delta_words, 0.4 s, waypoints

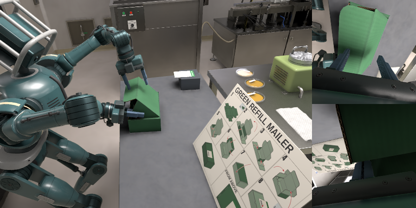R -93 556 773, 98 21 4, -4 3 100, 3. L -108 468 879, 24 97 -4, 97 -24 4, 71. Base. Camera 648, -3 55 84, 100 5 0

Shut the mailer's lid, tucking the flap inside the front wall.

R left 12 up 8 away 2 tipleft 5 open 19 L left 4 up 13 ccw 1 tipright 2 close 1 B500500500
